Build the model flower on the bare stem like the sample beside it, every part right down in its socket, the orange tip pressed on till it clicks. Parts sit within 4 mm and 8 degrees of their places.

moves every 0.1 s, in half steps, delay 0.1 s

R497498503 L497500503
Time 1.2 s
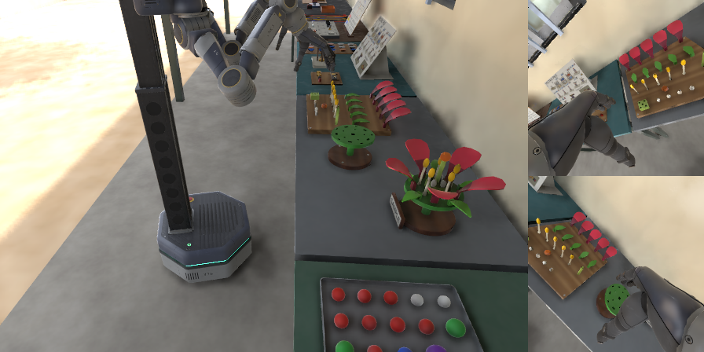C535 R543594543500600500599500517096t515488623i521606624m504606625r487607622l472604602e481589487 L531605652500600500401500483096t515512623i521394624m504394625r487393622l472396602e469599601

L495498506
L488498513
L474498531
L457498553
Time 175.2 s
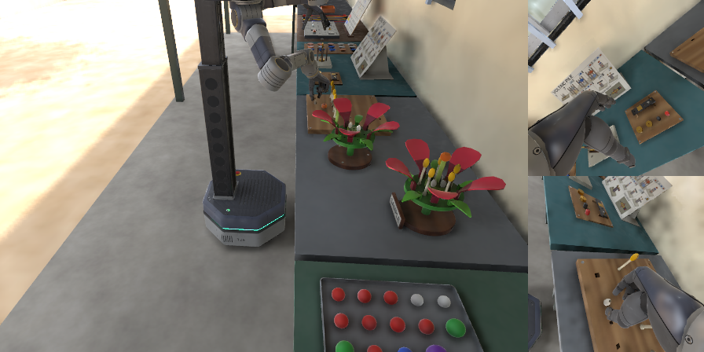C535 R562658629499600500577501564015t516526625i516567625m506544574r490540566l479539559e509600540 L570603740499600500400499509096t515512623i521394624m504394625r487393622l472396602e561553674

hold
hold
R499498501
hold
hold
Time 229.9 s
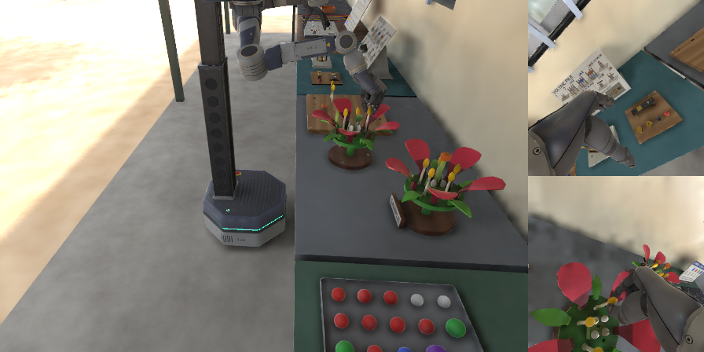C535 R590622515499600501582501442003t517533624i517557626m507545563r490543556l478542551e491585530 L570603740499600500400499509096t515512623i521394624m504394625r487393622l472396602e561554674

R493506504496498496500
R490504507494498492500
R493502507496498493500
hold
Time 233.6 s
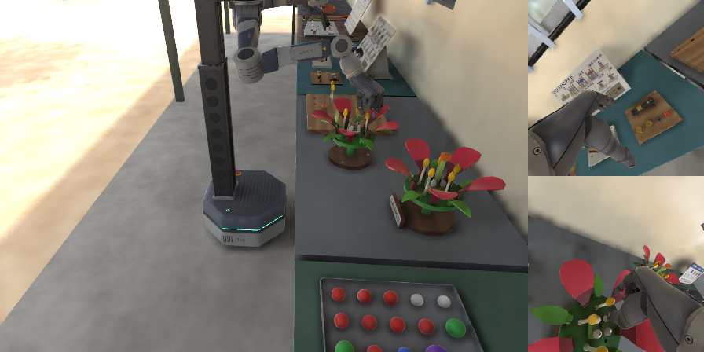C535 R590624516503600498582497444015t515526624i515568625m506543574r490540566l479539559e488587530 L570603740499600500400499509096t515512623i521394624m504394625r487393622l472396602e561553674

R496470554e507484496
R495486582e510494498
R493494608e517502502
R493498622501500501500e527506503
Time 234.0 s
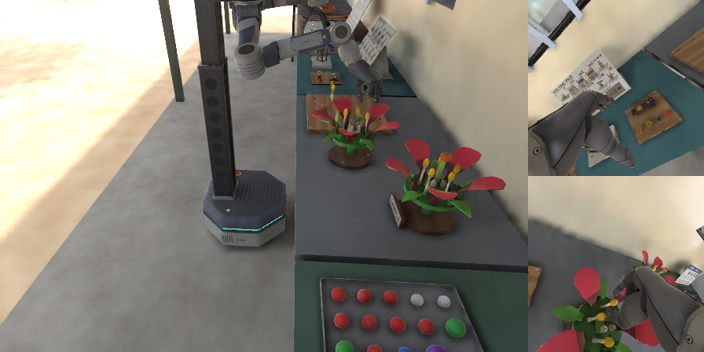C535 R589617526503600498582496444015t515526624i515568625m507543574r490540566l479539559e489584529 L570603740499600500400499509096t515512623i521394624m504394625r487393622l472396602e561554674

R490498625e541504506
R490500625e553502508
R492498626501500501500e563500512
R492498626e576498518
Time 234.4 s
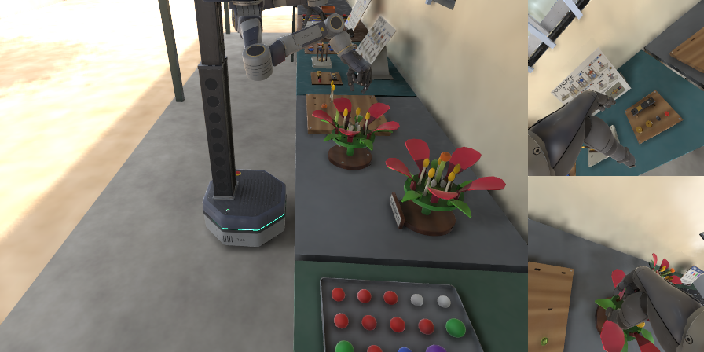C535 R587617553503600498582497443015t515526624i515568625m507543574r490540566l479539559e497585530 L570603740499600500400499509096t515512623i521394624m504394625r487393622l472396602e561554674

R490500625e584500527
R492500623501500501500e592502536
R493498625e599498546
R492502626500500503500e603498557
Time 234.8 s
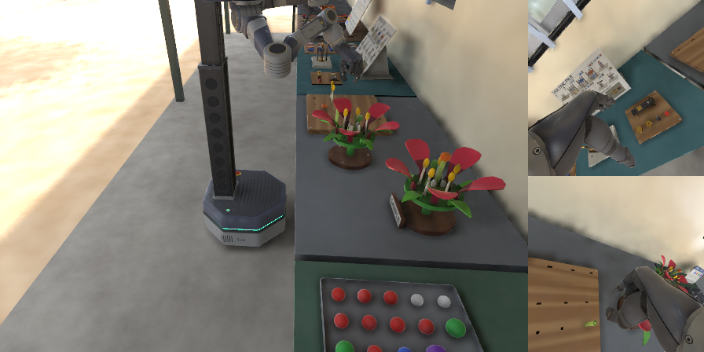C535 R585617583502600499582498443015t515526624i515568625m507543574r490540566l479539559e520585539 L570603740499600500400499509096t515512623i521394624m504394625r487393622l472396602e561554674

R490512625500500503500e601476564
R490530625e596458567
R492554623e586484580
R492572618501500501500e568526591
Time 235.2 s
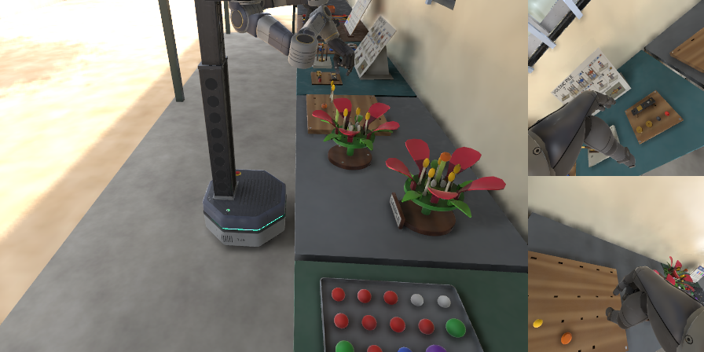C535 R584620607501600499582499443015t515526624i515568625m507543574r490540566l479539559e536580550 L570603740499600500400499509096t515512623i521394624m504394625r487393622l472396602e561553674

R491584609e550546593
R492584585503500500500e530544574
R495574553e512538546
R497554524e501526523
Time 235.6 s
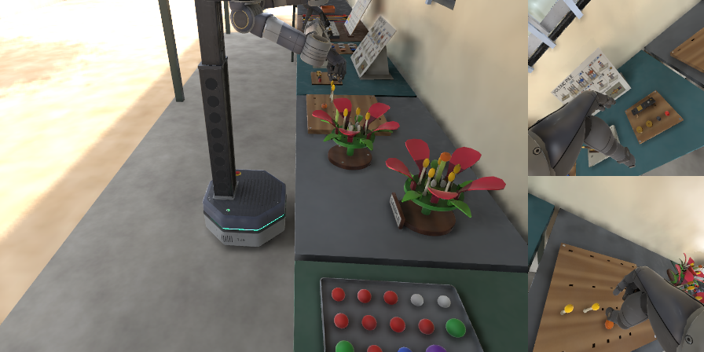C535 R582638630500600499582500443015t515526624i515568625m507543574r490540566l479539559e548587569 L570603740499600500400499509096t515512623i521394624m504394625r487393622l472396602e561553674

R497530506
R497512500
R497504497
R499500499
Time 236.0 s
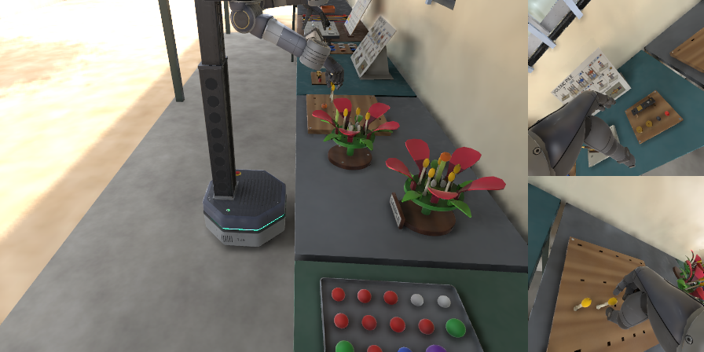C535 R582646633500600500582500443015t515526624i515568625m507543574r490540566l479539559e548591572 L570603740499600500400500509096t515512623i521394624m504394625r487393622l472396602e561553674

hold
hold
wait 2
R497500497
hold
